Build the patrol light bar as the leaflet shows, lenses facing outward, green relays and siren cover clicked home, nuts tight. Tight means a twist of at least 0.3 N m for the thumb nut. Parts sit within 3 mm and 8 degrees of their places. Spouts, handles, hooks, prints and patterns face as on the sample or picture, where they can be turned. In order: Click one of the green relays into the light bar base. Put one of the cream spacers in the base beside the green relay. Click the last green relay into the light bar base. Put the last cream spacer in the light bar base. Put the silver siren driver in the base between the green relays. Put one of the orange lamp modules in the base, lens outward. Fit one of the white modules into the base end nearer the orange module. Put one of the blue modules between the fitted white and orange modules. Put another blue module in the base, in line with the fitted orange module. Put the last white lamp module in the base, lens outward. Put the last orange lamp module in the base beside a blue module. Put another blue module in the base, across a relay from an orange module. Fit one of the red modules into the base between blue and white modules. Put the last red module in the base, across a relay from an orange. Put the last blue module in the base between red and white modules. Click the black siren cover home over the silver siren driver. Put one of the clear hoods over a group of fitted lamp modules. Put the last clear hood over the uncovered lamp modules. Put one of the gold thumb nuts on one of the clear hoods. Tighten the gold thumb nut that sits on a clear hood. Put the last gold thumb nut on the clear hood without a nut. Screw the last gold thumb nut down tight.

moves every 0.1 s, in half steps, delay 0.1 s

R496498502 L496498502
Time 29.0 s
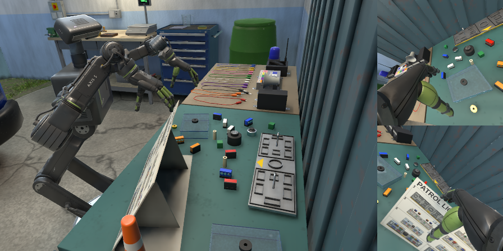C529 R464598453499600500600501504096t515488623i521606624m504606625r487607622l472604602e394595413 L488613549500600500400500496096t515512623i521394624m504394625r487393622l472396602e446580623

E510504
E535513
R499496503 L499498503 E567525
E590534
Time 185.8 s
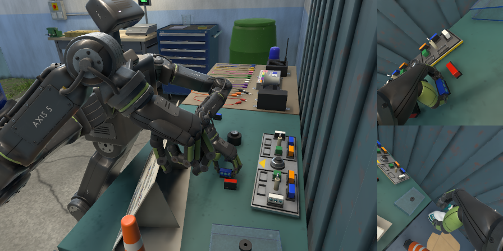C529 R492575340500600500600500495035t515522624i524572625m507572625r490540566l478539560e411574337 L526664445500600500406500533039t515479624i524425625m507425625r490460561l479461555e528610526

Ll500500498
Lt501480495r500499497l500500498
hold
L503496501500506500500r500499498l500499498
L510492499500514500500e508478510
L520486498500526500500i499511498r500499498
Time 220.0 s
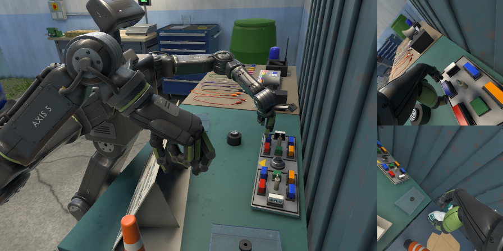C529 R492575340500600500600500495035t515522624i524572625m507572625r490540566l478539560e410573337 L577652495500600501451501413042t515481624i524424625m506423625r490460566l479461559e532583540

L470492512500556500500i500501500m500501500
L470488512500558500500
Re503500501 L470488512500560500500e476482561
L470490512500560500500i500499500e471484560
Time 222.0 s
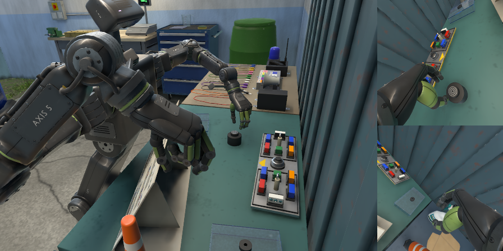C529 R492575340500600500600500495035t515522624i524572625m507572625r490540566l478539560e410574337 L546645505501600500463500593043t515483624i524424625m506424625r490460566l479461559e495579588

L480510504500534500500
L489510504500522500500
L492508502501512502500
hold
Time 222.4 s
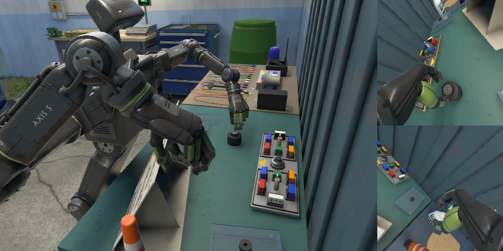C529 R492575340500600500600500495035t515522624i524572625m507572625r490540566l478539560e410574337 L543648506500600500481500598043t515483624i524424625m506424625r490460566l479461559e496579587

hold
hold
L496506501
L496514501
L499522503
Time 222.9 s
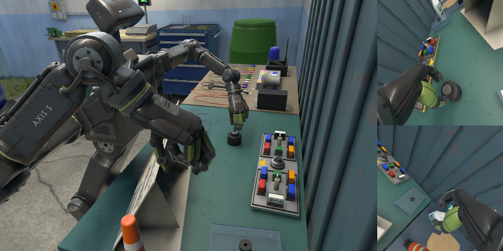C529 R492575340500600500600500495035t515522624i524572625m507572625r490540566l478539560e410574337 L543649506500600500481500598043t515483624i524424625m506424625r490460566l479461559e497579587

L501528502
L498528501
L498522501
L496514501
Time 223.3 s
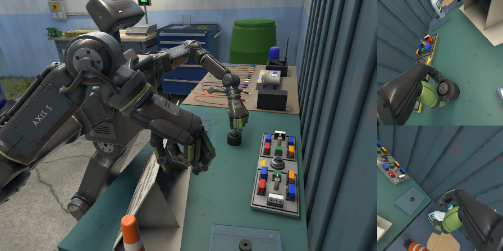C529 R492575340500600500600500495035t515522624i524572625m507572625r490540566l478539560e410574337 L543655506500600500481500598043t515483624i524424625m506424625r490460566l479461559e498580586

L498508501
hold
L499500503
Lm500499501
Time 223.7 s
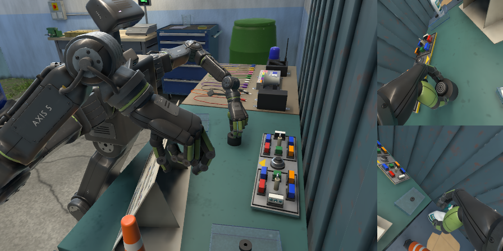C529 R492575340500600500600500495035t515522624i524572625m507572625r490540566l478539560e410574337 L543657506500600500481500598043t515483624i524424625m506425625r490460566l479461559e499580586

hold
Lt500494500i500506500m500505501
Lt500498500i500501500m500500501
Lt500490499i499505500m500504499r500500499l500500499
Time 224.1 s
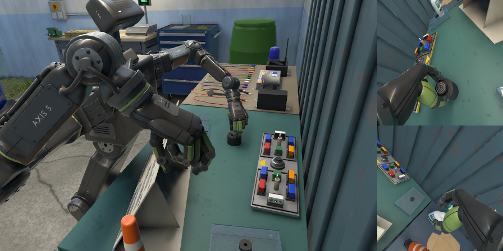C529 R492575340500600500600500495035t515522624i524572625m507572625r490540566l478539560e410574337 L543656506500600500481500598039t515481624i524427625m506426625r490460566l479461559e499580586

Lm500504499r500500497l500500498
Lt500491499
Lt500492499i500505499m500504499r500500497l500499498
L498500501t501491498i500506499m500505499r500499498l500499498
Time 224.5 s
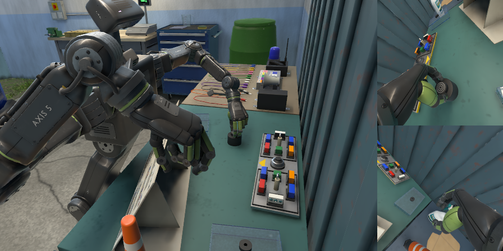C529 R492575340500600500600500495035t515522624i524572625m507572625r490540566l478539560e410574337 L543656506500600500481500598031t515475624i523429625m506429625r490460563l479461557e499580586

Lt501490498i500505499m500506499r500499498
Lt501489497i500505499m500508498r500499498l501499498
Lt501488497i500506499m500508498r500499498
Lt501486497m500509498r500499498l500500498
Lt501485497i499506499l500500499
Lt501483496i499507499m500510497r500500498l500500499
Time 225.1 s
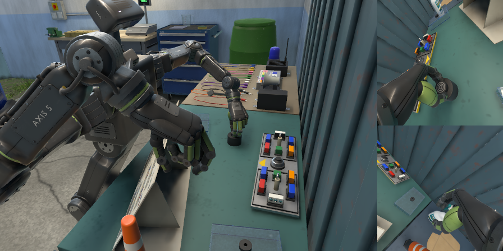C529 R492575340500600500600500495035t515522624i524572625m507572625r490540566l478539560e410574337 L543656506500600500481500598029t516475624i524431625m506430625r490458560l478460554e499580586

Lt501482495i499508498
L499498503t501481495i499509498m499512496l500499499
Lt501480494r500499499
Lt501479494r500499499l500499499
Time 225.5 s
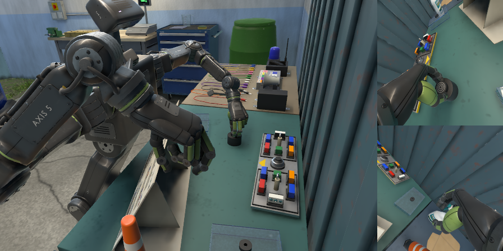C529 R492575340500600500600500495035t515522624i524572625m507572625r490540566l478539560e410574337 L543656506500600500481500598028t516474624i524432625m506430625r490458558l478459553e499580586

Lt501483496i499507499m500510497r500499498l500500498
hold
Lt501483495i499507498
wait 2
L499480498
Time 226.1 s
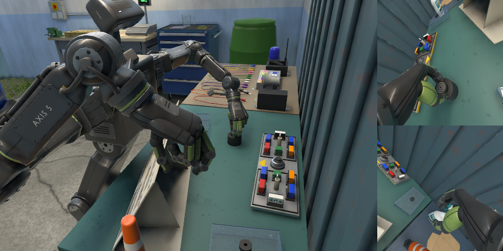C529 R492575340500600500600500495035t515522624i524572625m507572625r490540566l478539560e410574337 L543656506500600500481500598028t516474624i524432625m506430625r490457556l478459551e499580586

L504460492
L515442474
L527436455t501481495m500511496
L540446436t501479494i499509498m500512496e558472453
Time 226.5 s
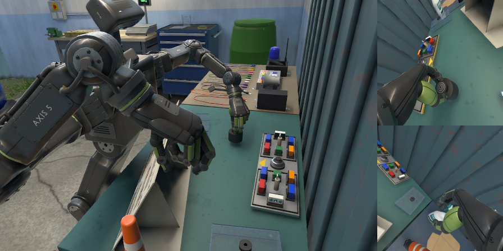C529 R492575340500600500600500495035t515522624i524572625m507572625r490540566l478539560e410574337 L546647502500600500481500598028t516474624i524432625m506430625r490457556l478459551e502578584

L548460423t502476493i499510498m499514495e569470440
L555474417t502475492e570478431
L552482415i498511497e564484426
L552486415497500499500l500499500e559486422
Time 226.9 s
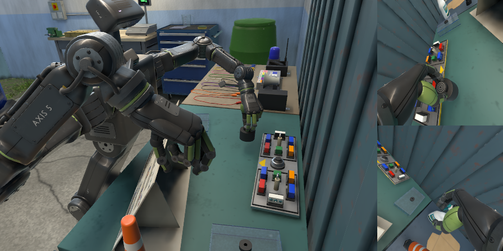C529 R493575340500600500600500495035t515522624i524572625m507572625r490540566l478539560e410574337 L557640485500600501481499598028t516474624i524432625m506430625r490457556l478459551e517573568

L553490417
L555492417
L553496417
L546504428
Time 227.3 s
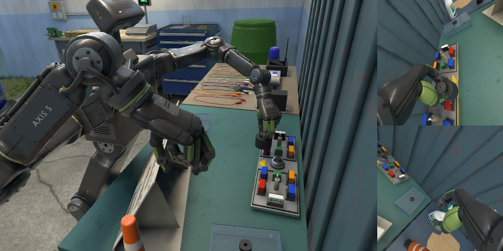C529 R492575340500600500600500495035t515522624i524572625m507572625r490540566l478539560e410574337 L569638465500600500481500598028t516474624i523432625m506430625r490457556l478458551e528573549

L538510443
L526514464
L513516483
L504508494
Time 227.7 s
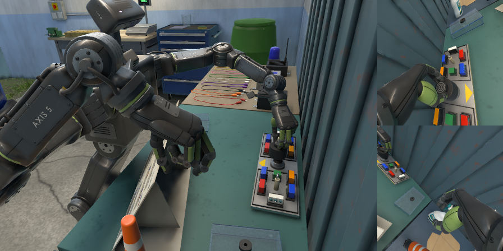C529 R492575340500600500600500495035t515522624i524572625m507572625r490540566l478539560e410574337 L577641454500600500481500598028t516474624i523432625m506430625r490457556l478458551e532577538

hold
hold
hold
L499500504e499492498
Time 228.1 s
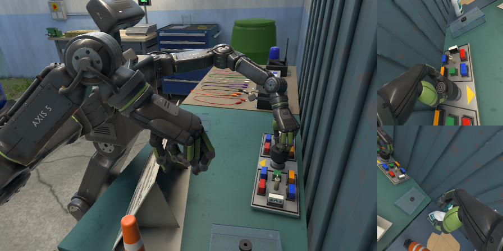C529 R492575340500600500600500495035t515522624i524572625m507572625r490540566l478539560e410574337 L577642453500600500481500598028t516474624i523432625m506430625r490457556l478458551e532577538

L497504505e501498497
L497506505e501504497
L497510505
L497508505
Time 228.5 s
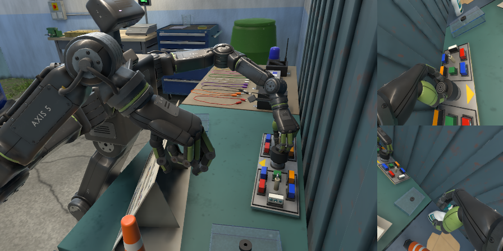C529 R492575340500600500600500495035t515522624i524572625m507572625r490540566l478539560e410574337 L577644454500600500481500598028t516474624i523432625m506430625r490457556l478458551e532577538

L499506504499500498500t501476492i499510497l501500500
L499508503
L497510503
L497508503
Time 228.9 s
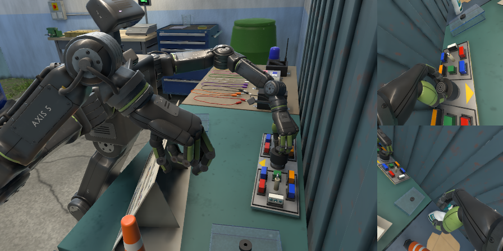C529 R492575340500600500600500495035t515522624i524572625m507572625r490540566l478539560e410574337 L577646454501600500481501598028t515474624i523432625m506430625r490457556l478458551e532578538

L499508503
L499508503
L499508503
L499508503
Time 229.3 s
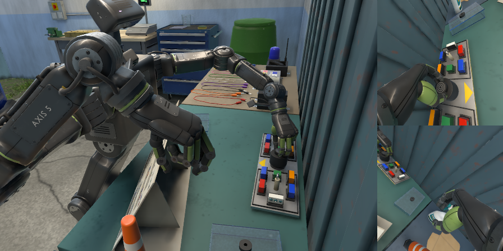C529 R492575340500600500600500495035t515522624i524572625m507572625r490540566l478539560e410574337 L577649454501600500481500598028t515474624i523432625m506430625r490457556l478458551e532579538

L499508503
L499508503
L499506503
L499504503
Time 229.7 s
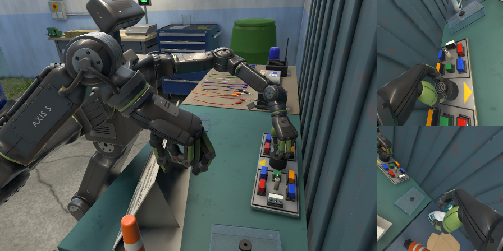C529 R492575340500600500600500495035t515522624i524572625m507572625r490540566l478539560e410574337 L577651454501600500481501598028t515474624i523432625m506430625r490457556l478458551e532581538

hold
hold
hold
L498500501t502465486i498516496m500520492
L498504501502500499500t503462483i498518495m500522490
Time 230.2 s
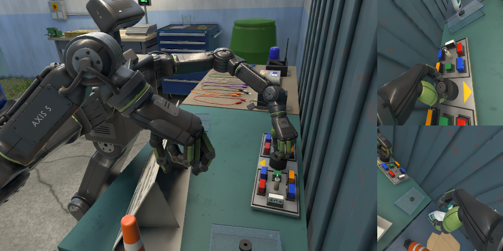C529 R492575340500600500600500495035t515522624i524572625m507572625r490540566l478539560e410574337 L577651454501600500481501598028t515474624i523432625m506430625r490457556l478458551e532581537

L497508503t503460482i498519494m500523490
L499512503
L499516503
L499520504501500502500
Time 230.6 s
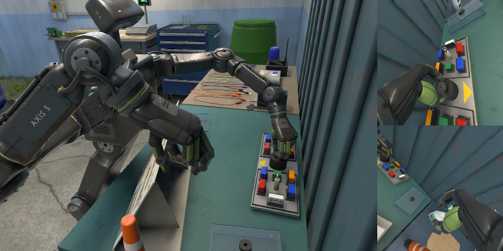C529 R492575340500600500600500495035t515522624i524572625m507572625r490540566l478539560e410573337 L577652454502600500480500598027t515474624i524433625m508431625r490457556l478458551e533581537

L499524504t503462483i497517494m497522490
L499528504
L499532504t504463484i497518494m498520492
L502536506t505461483i498518494
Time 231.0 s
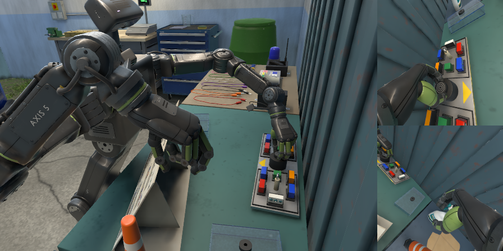C529 R491575340500600500600500495035t515522624i524572625m507572625r490540566l478539560e410573337 L577652453501600500480500598027t514474624i523433625m505431625r490457556l478458551e533582536

L502540506
L502544506t505459483i498519494m500521492
L502548506
L506502500500500500500
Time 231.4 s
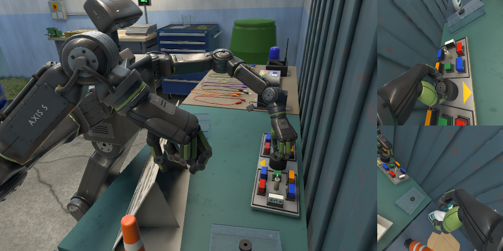C529 R491575340500600500600500495035t515522624i524572625m507572625r490540566l478539560e410573337 L577652453502600500480500598027t515475624i524434625m507432625r490457556l478458551e533582536

hold
hold
hold
L496504506
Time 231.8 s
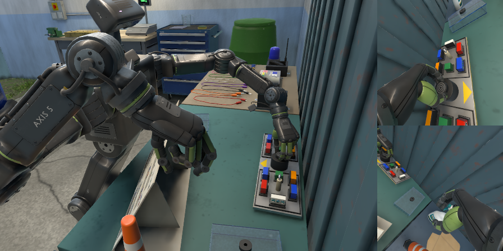C529 R493575340500600500600500495035t515522624i524572625m507572625r490540566l478539560e410573337 L578652453501600501480500598027t515475624i524434625m507432625r490457556l478458551e533582536

hold
Lt504462484i497517494m499519492
L497500505t503465486i498516495m499518493
L497496505t503467487i498515495m499517493
Lt503468488
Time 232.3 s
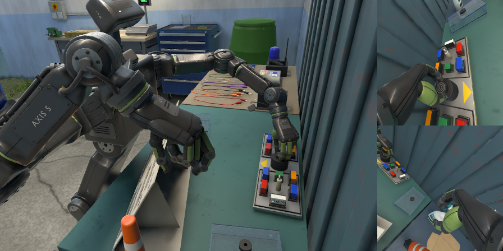C529 R492575340500600500600500495035t515522624i524572625m507572625r490540566l478539560e410573337 L578652453502600500480500598027t515474624i524433625m507431626r490457556l478458551e533582536

L495496504t503469489i498514496m499516494
hold
Lt503470489
Lt502476492i498511496m499513495
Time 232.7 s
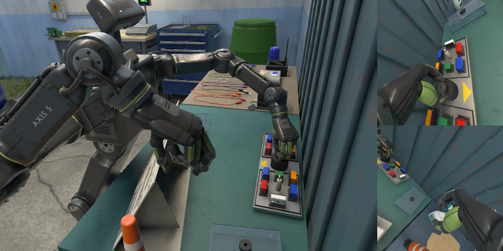C529 R492575340500600500600500495035t515522624i524572625m507572625r490540566l478539560e410574337 L578652453502600500480500598027t515474624i524432625m506430626r490457556l478458551e533582537

L497498503t501491498i499504499m500505498
Lt500501500i500499500m500499500
L497496503t500503500i500498500m500498500
L497492503t500505500i500496500m500496500
L497482503t500512500i500489500m500489500r500501504l500500502
L499474503t500509500i499491500m500490499l501502505
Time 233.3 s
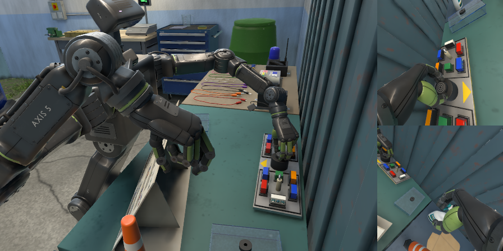C529 R492575340500600500600500495035t515522624i524572625m507572625r490540566l478539560e410574337 L578651453501600500480500598036t515478624i524429625m506426626r490457556l478458551e533581537

L499474503t500505500i499495500m500497499r500503504l500501503
L499480503r500501505l501502505
L499488503m500503500r500501505l500501504
Lr500499503
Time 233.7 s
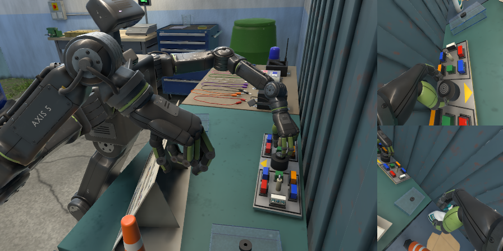C529 R492575340500600500600500495035t515522624i524572625m507572625r490540566l478539560e410574337 L578646453501600500480500598049t515485624i524421626m506421625r490460563l479460556e532579537

L499498503r500500502
Ll500500501
L497498503t500499500
L486498515e497492511
L474496530500502500500e493490530
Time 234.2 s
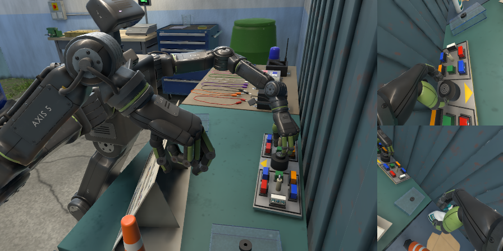C529 R492575340500600500600500495035t515522624i524572625m507572625r490540566l478539560e410573337 L577646453501600500480500598048t515485624i524422626m506421625r490460566l478460559e532578539

L457494550e485486551
L442496566498502501500e475486571
L432496575498504501500e464490583
L431492577500504500500e459490581
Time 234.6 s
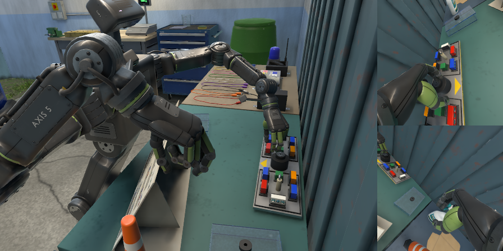C529 R492575340500600500600500495035t515522624i524572625m507572625r490540566l478539560e410574337 L567646465501600500482500598048t515485624i524422626m506421625r490460566l478460559e526575554

L429494578501504502500e453496581
L428494576501504502500e449500576
L429496578501504502500e439504577
L429496578501504502500e431508577
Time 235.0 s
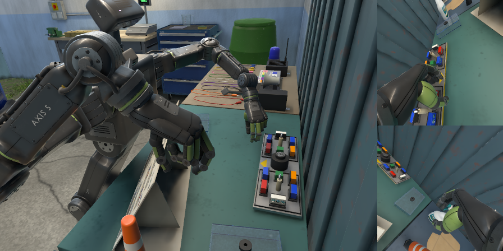C529 R492575340500600500600500495035t515522624i524572625m507572625r490540566l478539560e410573337 L552644482501600500485500599048t515485624i524422626m506421625r490460566l478460559e514574572

L429496578501504502500e426514570
L431492577500504500500
L429496578501504502500
L429496578501504502500
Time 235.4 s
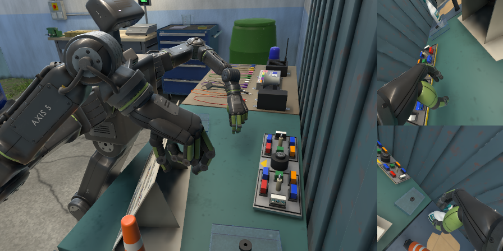C529 R492575340500600500600500495035t515522624i524572625m507572625r490540566l478539560e410573337 L536644499501600499487501599048t515485624i524422626m506421625r490460566l478460559e495579588

L431496577501504502500
L430496576501504502500
L428496576501504502500e376534532
L429496578501504502500e373540518
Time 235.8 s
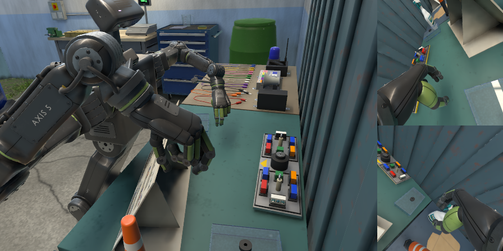C529 R492575340500600500600500495035t515522624i524572625m507572625r490540566l478539560e410573337 L521643516500600499490501600048t515485624i524422626m506421625r490460566l478460559e469585598

L431498577503506501500e376536507
L431500577
L438506569501504502500
L449512557
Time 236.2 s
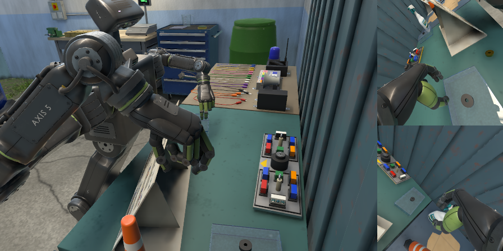C529 R492575340500600500600500495035t515522624i524572625m507572625r490540566l478539560e410573337 L505643532501600500493500600048t515485624i524422626m506421625r490460566l478460559e442591597

L467518540
L483520525
L495512510e489504497
L499504503e499504498
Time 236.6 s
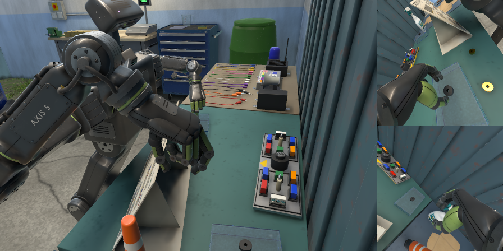C529 R492575340500600500600500495035t515522624i524572625m507572625r490540566l478539560e410574337 L498647540500600500494500600048t515485624i524422626m506421625r490460566l478460559e433592595

L500500500500502500500e502502499
Le502502499
hold
hold
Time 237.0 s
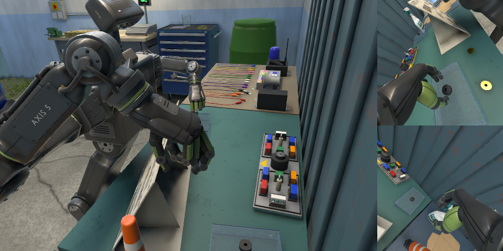C529 R492575340500600500600500495035t515522624i524572625m507572625r490540566l478539560e410573337 L498647540500600500495500600048t515485624i524422626m506421625r490460566l478460559e433592595

L501506502
L503512501
L502520499
L502526499
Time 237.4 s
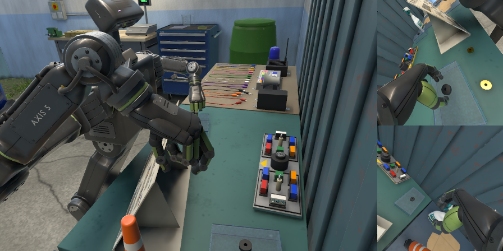C529 R492575340500600500600500495035t515522624i524572625m507572625r490540566l478539560e410573337 L498649540500600500495500600048t515485624i524422626m506421625r490460566l478460559e434592595

L502524499
L502520499502500499500
L500514500
L500508500
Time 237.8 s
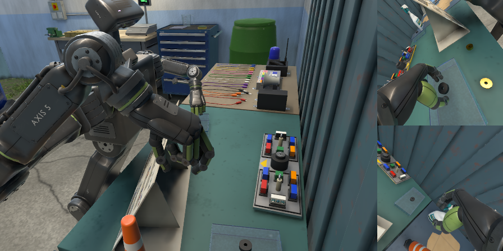C529 R492575340500600500600500495035t515522624i524572625m507572625r490540566l478539560e410573337 L499654540500600501495499600048t515485624i524422626m506421625r490460566l478460559e435592596

L501504502
hold
Li500501500
hold
Lt500495500i500505500m500505500
Lt500488500i500512500m500512500
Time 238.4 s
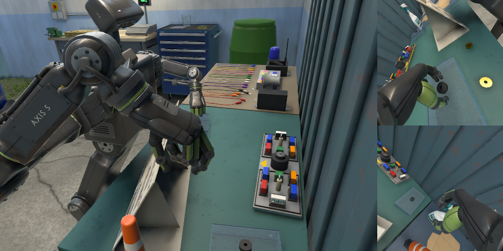C529 R492575340500600500600500495035t515522624i524572625m507572625r490540566l478539560e410573337 L499655540500600500495500600048t515484624i524421626m506422625r490460566l478460559e435592596

Li500512500m500512500
Lt500493500m500507500
Lt501493499i500504499m500503499
Lt501485496i499505498m500506497r500500497l501500498
